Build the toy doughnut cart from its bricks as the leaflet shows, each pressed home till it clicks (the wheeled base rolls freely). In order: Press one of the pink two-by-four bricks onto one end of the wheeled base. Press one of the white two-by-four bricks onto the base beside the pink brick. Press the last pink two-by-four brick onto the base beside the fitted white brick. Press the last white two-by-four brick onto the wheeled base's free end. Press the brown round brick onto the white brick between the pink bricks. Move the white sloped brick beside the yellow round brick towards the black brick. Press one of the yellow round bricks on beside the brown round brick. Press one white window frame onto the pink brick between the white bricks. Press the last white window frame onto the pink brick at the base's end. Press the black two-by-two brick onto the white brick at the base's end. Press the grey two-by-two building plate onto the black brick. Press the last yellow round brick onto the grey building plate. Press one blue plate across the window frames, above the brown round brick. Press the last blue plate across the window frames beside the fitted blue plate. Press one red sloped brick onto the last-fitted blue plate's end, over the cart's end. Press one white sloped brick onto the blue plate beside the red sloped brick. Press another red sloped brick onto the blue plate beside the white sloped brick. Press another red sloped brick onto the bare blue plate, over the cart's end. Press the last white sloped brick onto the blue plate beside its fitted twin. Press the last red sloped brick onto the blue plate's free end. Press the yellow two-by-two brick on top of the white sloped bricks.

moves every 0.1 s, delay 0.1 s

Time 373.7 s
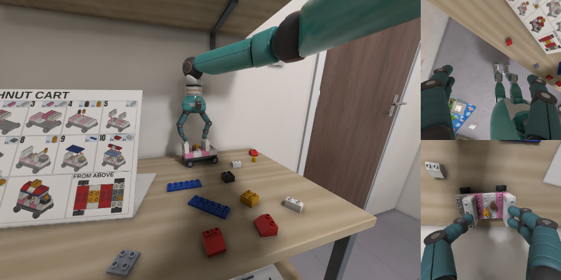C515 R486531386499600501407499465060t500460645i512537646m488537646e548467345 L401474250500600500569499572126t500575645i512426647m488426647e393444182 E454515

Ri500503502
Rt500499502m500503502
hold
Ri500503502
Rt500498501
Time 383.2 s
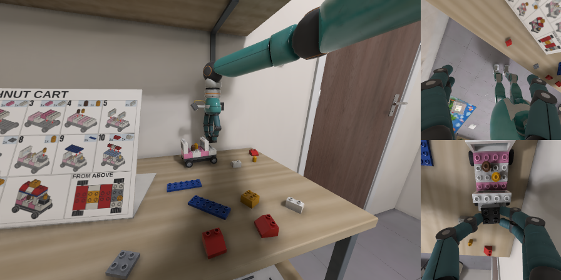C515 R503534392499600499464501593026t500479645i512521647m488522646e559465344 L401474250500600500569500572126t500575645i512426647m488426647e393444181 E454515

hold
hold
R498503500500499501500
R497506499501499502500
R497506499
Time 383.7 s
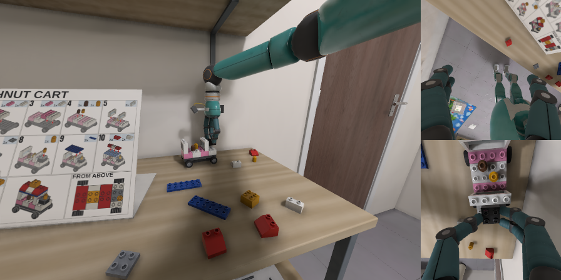C515 R503536392498600500466500594026t500479645i512521647m488522646e559466344 L401474250500600500569500572126t500575645i512426647m488426647e393444181 E454515

R498504499
R498504499
hold
R500501500
hold
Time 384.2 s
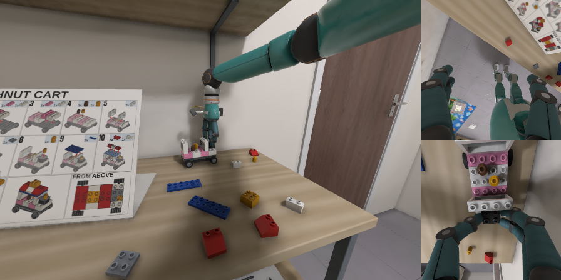C515 R502538392497600500466499594026t500479645i512521647m488522646e559467344 L401474250500600500569500572126t500575645i512426647m488426647e393444181 E454515

hold
R500504500
R500507500500500499500
R500508500
R501511500
R501509500500500499500
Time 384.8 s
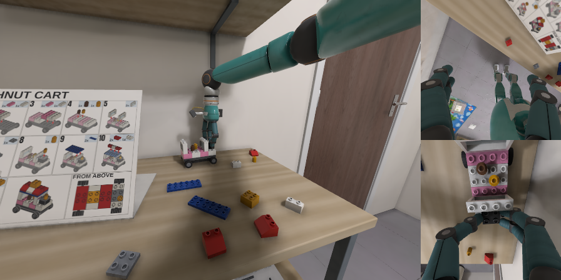C515 R501540392497600501466498594026t500479645i512521647m488522646e559468345 L401474250500600500569499572126t500575645i512426647m488426647e393444182 E454515

hold
hold
hold
R502504500
R502501500t500516494i500486495m500487496
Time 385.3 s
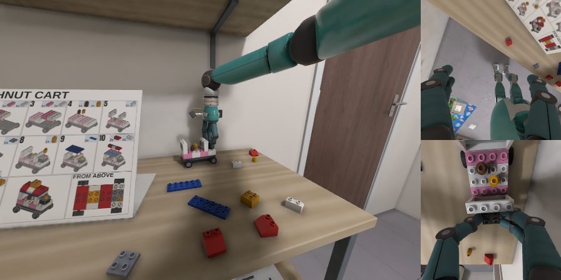C515 R501540392498600501466498594026t500479645i512521647m488521646e559468345 L401474250500600500569499572126t500575645i512426647m488426647e393444182 E454515

R501501500t500506499i500495499m500495499
R500501500t500499500i500501500m500501500
Rt500498500i500502500m500502500
Rt500497500i500503500m500503500
Rt500496500i500504500m500504500
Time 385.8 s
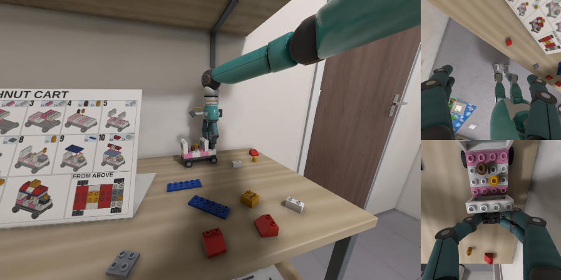C515 R501539392498600501466499594030t500477645i512523647m488523647e559468344 L401474250500600500569500572126t500575645i512426647m488426647e393444182 E454515

Rt500495500i500505500m500504500
Ri500503500
hold
hold
R500498500
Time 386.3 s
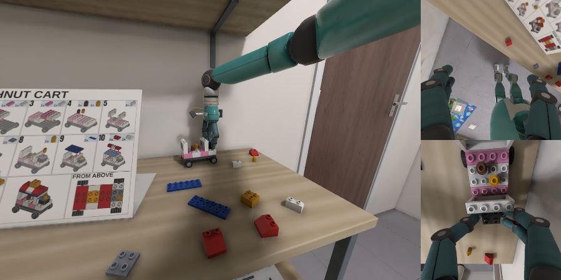C515 R502540392498600501466499594040t500471645i512528647m488528647e559468344 L401474250500600500569500572126t500575645i512426647m488426647e393444181 E454515

R500487500
R499475497
R494468483500497500500e507481498
R489469466500493499500
R485478453500489499500
